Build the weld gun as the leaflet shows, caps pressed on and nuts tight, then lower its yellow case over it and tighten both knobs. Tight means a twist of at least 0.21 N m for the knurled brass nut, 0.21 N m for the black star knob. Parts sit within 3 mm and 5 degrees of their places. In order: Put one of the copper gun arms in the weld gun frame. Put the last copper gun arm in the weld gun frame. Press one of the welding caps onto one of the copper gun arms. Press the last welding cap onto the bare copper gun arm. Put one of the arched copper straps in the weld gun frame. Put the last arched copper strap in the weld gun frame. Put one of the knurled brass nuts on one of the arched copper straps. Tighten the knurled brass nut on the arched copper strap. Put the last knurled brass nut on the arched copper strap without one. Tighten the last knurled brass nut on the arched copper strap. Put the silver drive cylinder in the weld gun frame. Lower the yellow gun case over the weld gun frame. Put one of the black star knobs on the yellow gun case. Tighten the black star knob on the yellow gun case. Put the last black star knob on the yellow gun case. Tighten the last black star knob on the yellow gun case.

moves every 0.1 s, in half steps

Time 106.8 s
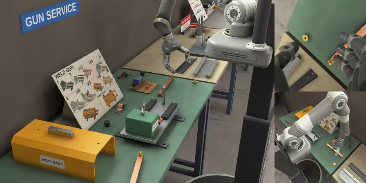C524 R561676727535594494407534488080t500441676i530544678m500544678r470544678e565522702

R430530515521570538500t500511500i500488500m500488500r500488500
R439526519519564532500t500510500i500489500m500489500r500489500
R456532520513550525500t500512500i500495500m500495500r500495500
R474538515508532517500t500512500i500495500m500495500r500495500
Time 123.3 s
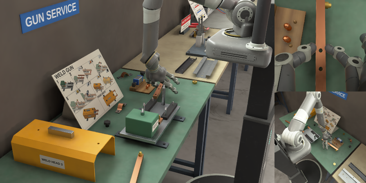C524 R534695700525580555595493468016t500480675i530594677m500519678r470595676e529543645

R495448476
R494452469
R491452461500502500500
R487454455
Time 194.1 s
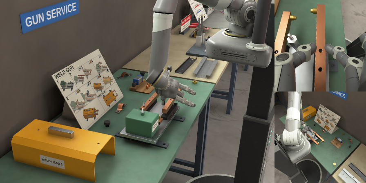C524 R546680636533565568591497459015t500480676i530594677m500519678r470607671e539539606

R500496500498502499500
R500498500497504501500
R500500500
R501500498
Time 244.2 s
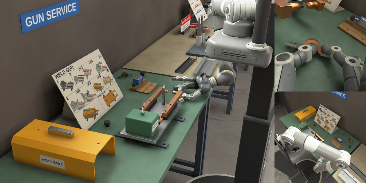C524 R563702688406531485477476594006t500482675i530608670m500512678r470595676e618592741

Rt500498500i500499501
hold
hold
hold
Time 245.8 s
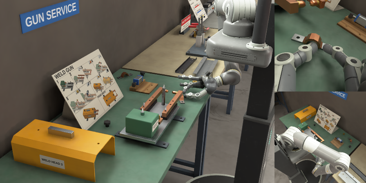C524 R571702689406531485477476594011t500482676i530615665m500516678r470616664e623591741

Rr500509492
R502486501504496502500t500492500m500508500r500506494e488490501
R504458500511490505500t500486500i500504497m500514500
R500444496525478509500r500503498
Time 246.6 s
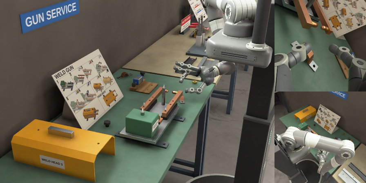C524 R568687684413527459453432556039t500468676i530625657m500530678r470625657e605578741

R482472481552448532500e412468481
R487476481551448533500
R488480484549448537500
R491484485548448539500
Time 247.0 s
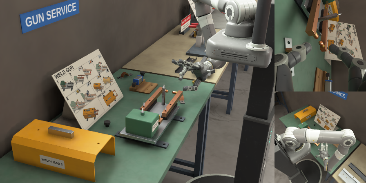C524 R565682680427526436463407505039t500468676i530625657m500530678r470625657e587571736

R495488487546448540500
R495490491543448541500
R496492494542446543500
R498496495539446546500
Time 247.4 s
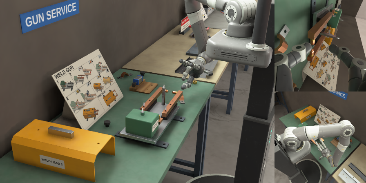C524 R565680678448530420502407464039t500468676i530625657m500530678r470625657e573565729

R496498498536446547500
R497500501534446548500e437486455
R498504505533444549500
R497506507531444549500
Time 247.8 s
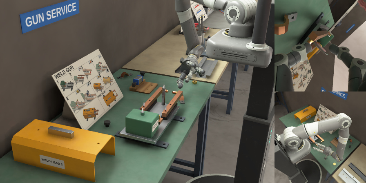C524 R565680678469536412547425453039t500468676i530625657m500530678r470625657e560562720

R497508512527444549500
R495510515524442550500
R493512521522442549500
R490512522520440548500
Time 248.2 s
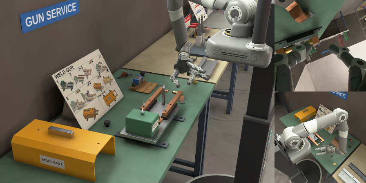C524 R565683682495547412590465476039t500468676i530625657m500530678r470625657e550560711

R488514523517442547500
R487520520513448541500
R487532514511454533500
R491540505507468523500
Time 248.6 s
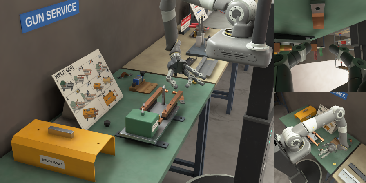C524 R562689686513556418599494512039t500468676i530625657m500530678r470625657e544560703

R499542493504486511500
R502532490
R502514496
hold
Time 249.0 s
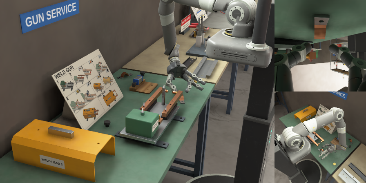C524 R563695685514557419599497515039t500468676i530625657m500530678r470625657e542565702

hold
R498516499
R498532499
R500530500
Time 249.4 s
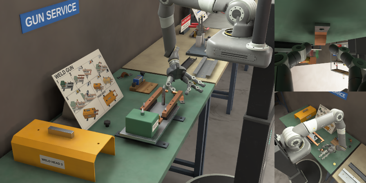C524 R562699685514557419599496515039t500468676i530625657m500530678r470625657e542568702

R500520500
hold
hold
hold
Rt500508500m500491500
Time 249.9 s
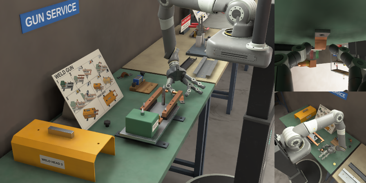C524 R562701685514557419599496515039t500468676i530625657m500530678r470625657e542571703

Rt500512500m500488500
Rt500512500m500488500
Rt500503499m500496498
Rt500509497i500497502m500486495r500497503
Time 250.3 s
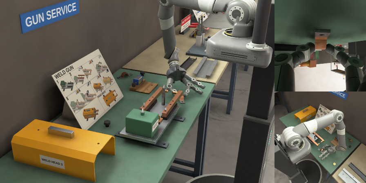C524 R562701685514557419599496515021t500477676i530625657m500521679r470625657e542570703

Rt500516493i500494505m500475488r500493506
Rt500520491i500493506m500470486r500491508
Ri500492506r500492507
Rt500520492i500492506m500471487r500492506
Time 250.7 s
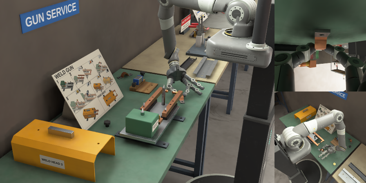C524 R562701685514557419599496515017t500478675i530618663m500519677r470617664e542571703

Ri500492506r500492506
Ri500492505m500470486r500494504
Ri500492505r500495504
R500496500i500492505r500497502
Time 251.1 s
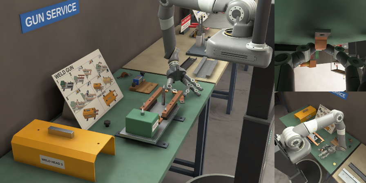C524 R562701685514557419599496515017t500478675i530609669m500519677r470609670e542570703

R500490500i500492505r500497502
R500478500i500492505
R500464500
R500464500
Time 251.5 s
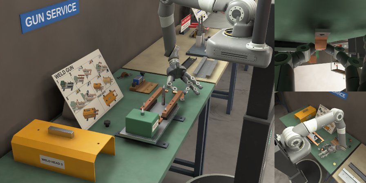C524 R562696685514557419599496515017t500478675i530600674m500519677r470606671e542566702

hold
R500496500
hold
hold
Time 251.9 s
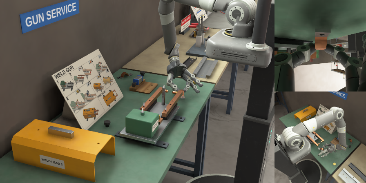C524 R562694685514557419599496515017t500478675i530599675m500519677r470606672e542564702

R500466500
R499430502
R498404504
R500390500
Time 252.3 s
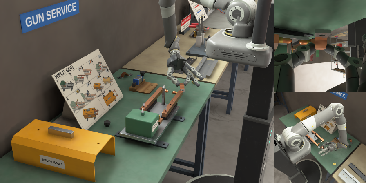C524 R562681685514558420599496514017t500478675i530599675m500519677r470606672e543552699

R494382493e518400464
R487384485497502501500e524402460
R468396464496506505500e528408457
R452412446495510507500
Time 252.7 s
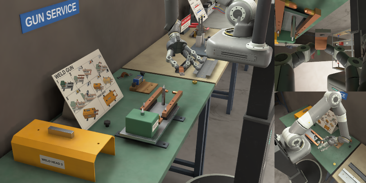C524 R560658683512558419599498513017t500478675i530599675m500519677r470606672e549529689

R438438427495514507500
R431462415495516507500
R430486406494518508500
R434502401495520507500
